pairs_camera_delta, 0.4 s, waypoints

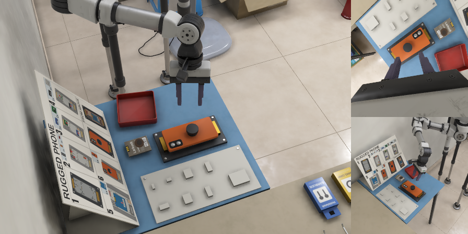R 41 -47 1235, 1 80 59, -100 -1 4, 48. Camera 1126, -2 -59 -81

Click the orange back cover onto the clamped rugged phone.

done
